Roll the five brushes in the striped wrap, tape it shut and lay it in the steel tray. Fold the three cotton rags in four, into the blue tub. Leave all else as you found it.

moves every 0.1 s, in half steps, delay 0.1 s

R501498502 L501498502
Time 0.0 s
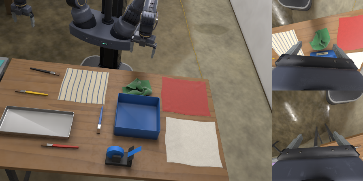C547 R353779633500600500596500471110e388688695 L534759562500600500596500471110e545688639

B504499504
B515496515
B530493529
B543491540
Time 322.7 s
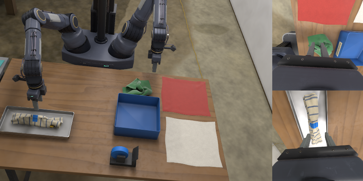C547 R409784478500600495507505600050e394715557 L553778555503600496495496400020e550682627

L490498525508496506500
hold
L498500501
L498500501
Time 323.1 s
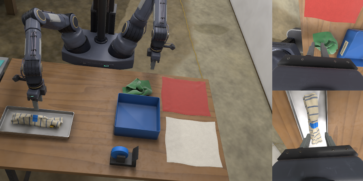C547 R409784478500600495507505600050e394715557 L552778558500600500497500400020e550682628

hold
hold
R505496506
R516494513502498499497
R531492524502498496500
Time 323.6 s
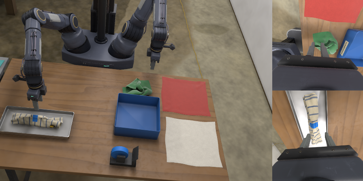C547 R410784478500600495507505600050e394714558 L551778558500600500497500400020e550682628

R541492533503498495500
R556488544503498495500
R567484551503498495497
R576482556500498494500
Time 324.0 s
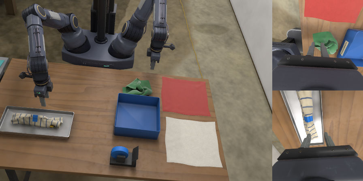C547 R420782486504600497505503600044e395709562 L551778558500600500497500400020e550682628

R580484560502498496500
R583486561503498495500
R583488561503498495496
R580490558503498495500
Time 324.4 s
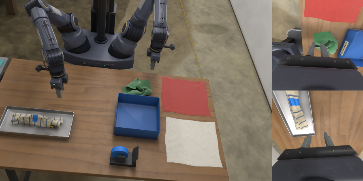C547 R438779499508600498504502600040e398702568 L551778558500600500497500400020e550682628

R575492554503498495500
R574496550500500494500
R576500549499500493500 L500498503500500500503
R577502547499500493500
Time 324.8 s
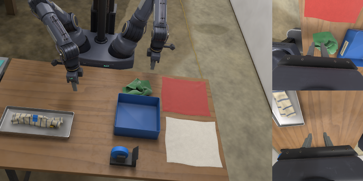C547 R457778511512599499503501600040e402698570 L552778558500600500497500400020e550682628

R582504551501500492500e521496497 L498500501500500500505
R589504553501500492500e526498494
R592506553499500493500e533498493 L498498501500500500503
R594508554499500493500
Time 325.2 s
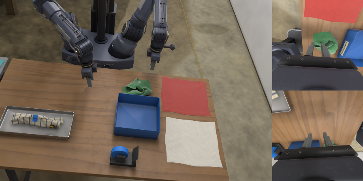C547 R474779521517599499503500600040e408697569 L551778558500600500497500400027e550682627

R591510554501500492500
R587510550501500492500
R584510546499498493500 L498500501500500500504
R580508545499498493500
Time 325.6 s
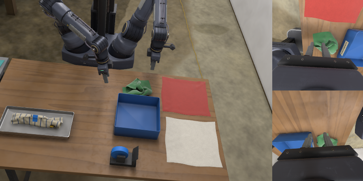C547 R493782532522598499503500600040e418697568 L552778558500600500497500400031e550682627

R572508541499500493500
R561506535499500493500
R552506530501500492500 L498498501500500500503
R537502521501500492500
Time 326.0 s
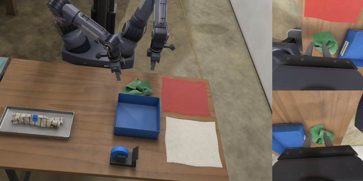C547 R509784540526596499503500600040e426698567 L552778558500600500497500400034e550682627

R524500516499500493500
R512500508500500494500
R504500505500500497500
hold
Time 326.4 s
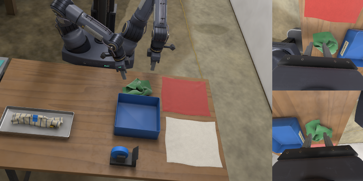C547 R514784542531595499503500600040e427698567 L552778558500600500497500400034e550682627

hold
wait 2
R497498500
R496498501
hold
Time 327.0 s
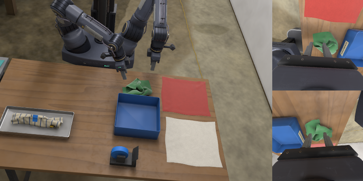C547 R514784542531595499503500600040e427698567 L552778558500600500497500400034e550682627

hold
R491496502499500496503 L497516505
R480494504499500493500 L494536505
R465492506499500490500 L492558506
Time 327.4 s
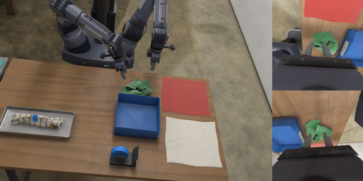C547 R512784542533595499503500600040e424697568 L551781559500600501497500400034e550682625

R456488506499500490505 L492576506
R448486507499500490500 L492580506
R447486508499500490503 L492574506
R442486510500500487500 L494564505
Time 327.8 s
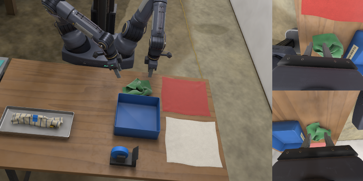C547 R503782543540592498503501600048e412695572 L550797559500600501497501400034e551683612

R438486511501500483500 L495556504
R434486509501500483500 L495544504
R431486509500500482505 L497536503
R434484512500500482500 L498526504
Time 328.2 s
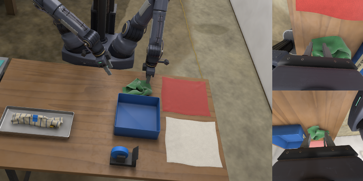C547 R489779545550586498503500600053e394694579 L549809560500600501497501400034e552685601

R435484510500500482500 L500518503
R435484510500500482500 L498510501
R434486509500498482507 L498506501
R434486506500498482500
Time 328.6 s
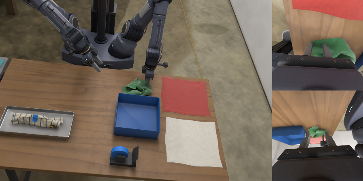C547 R475775547562578498503500600059e379696590 L549812560500600500497500400034e552685598

R434486503499500483500 L500502500500500500493
R430488501500500484500e443524551
R426490503501500486500e446524551 L499502496500500500493
R423490502500500487500e453522553 L499502493
